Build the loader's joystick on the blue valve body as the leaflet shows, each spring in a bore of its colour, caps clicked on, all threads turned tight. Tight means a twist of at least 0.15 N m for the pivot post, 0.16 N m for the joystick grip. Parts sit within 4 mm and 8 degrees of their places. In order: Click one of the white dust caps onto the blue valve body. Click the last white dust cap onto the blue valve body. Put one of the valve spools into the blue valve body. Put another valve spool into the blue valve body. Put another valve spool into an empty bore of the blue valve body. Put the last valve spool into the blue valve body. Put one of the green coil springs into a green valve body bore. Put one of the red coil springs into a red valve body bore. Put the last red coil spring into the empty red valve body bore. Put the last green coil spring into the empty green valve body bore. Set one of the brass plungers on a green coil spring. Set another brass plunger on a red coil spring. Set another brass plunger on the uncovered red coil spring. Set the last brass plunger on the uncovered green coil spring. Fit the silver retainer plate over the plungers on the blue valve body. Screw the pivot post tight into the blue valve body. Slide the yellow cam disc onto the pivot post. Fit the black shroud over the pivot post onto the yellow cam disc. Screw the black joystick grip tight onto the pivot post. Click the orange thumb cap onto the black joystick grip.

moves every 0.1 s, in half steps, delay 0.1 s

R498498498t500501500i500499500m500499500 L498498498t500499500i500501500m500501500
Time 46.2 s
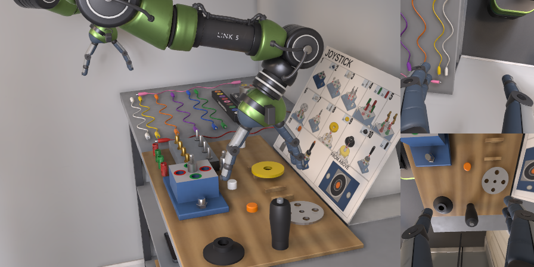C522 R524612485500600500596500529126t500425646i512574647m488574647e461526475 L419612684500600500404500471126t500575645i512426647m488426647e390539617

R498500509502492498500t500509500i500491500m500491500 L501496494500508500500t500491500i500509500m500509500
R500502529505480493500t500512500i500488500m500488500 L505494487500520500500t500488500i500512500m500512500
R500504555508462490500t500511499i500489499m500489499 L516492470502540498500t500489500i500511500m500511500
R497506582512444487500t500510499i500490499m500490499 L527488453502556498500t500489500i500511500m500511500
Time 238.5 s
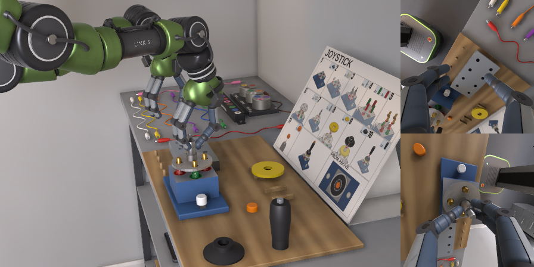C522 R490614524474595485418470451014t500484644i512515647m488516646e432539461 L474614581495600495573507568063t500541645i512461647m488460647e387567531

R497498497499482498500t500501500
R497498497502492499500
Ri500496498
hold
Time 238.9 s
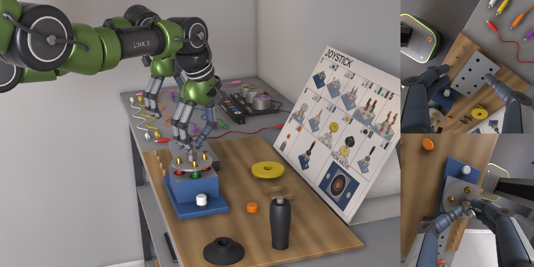C522 R490614524477595482424470442014t500484644i512514647m488516646e432539461 L474614581495600495573507568063t500541645i512461647m488460647e387567531

hold
Rt500497501i500498499m500496500
R499498498500502500500i500499500m500495500
R499498498500504500500i500500501m500495500
R499496498500506500500t500501500i500499500m500499499
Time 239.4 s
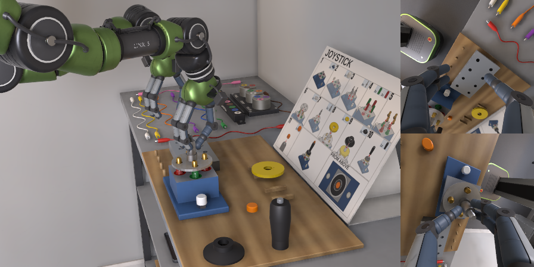C522 R490614524476595482424470442015t500482645i512514647m488513647e432540461 L474614581495600495573507568063t500541645i512461647m488460647e387567531

R499498496500512500500t500505499i500496498m500496498
R499498496500520500500t500508497i500492497m500493497
R498498494500540500500t500509497i500492497m500492497
R500496494500562500500i500491497m500491497
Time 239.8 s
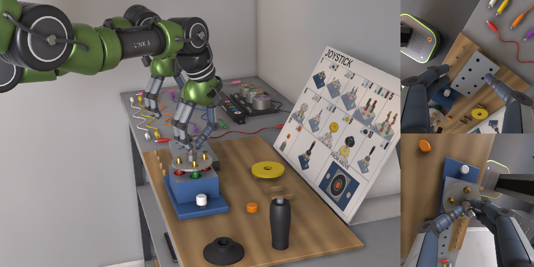C522 R490614524475595484420470448011t500485644i512513646m488513647e432539461 L474614581495600495573507568063t500541645i512461647m488460647e387567531

R500496492500592500500i500492497
R499496490500618500500
R499496488500634500500
R497496488499642498500t500508497
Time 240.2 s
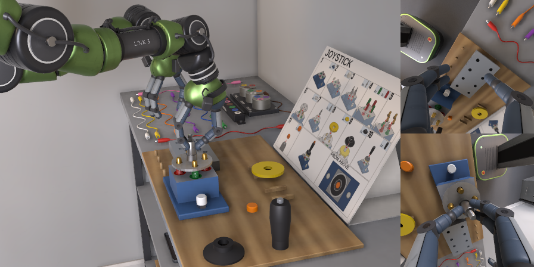C522 R490614523470595499405470496010t500485644i512512646m488512646e432540460 L474614581495600495573507568063t500541645i512461647m488460647e387567531

R495498489499644498500
R495498489498644499500t500507497i500494498m500493497
R493496490500644500500t500505499i500496499m500495498
R492496492500644500500t500505498
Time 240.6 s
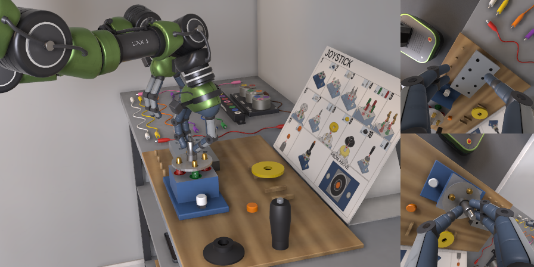C522 R490614522479595521432470567010t500485644i512512646m488512647e431541459 L474614581495600495573507568063t500541645i512461647m488460647e387567531

R490498493500644500500
R490498494500644500500t500506498i500495498
R489498497498644501500t500507498i500494498m500494498
R489496497501644502500t500508497m500493497
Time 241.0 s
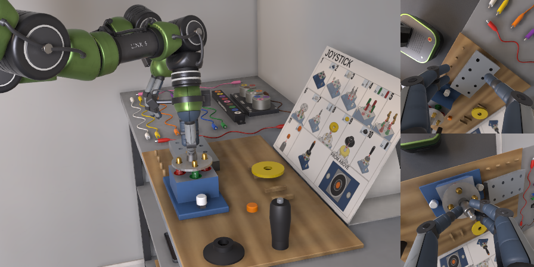C522 R489614522502595530504470595011t500484644i512512646m488512647e430542459 L474614581495600495573507568063t500541645i512461647m488460647e387567531

R489496499501644502500i500493497m500492497
R490498501501644502500
R492496502500644500500
R493496504500644500500
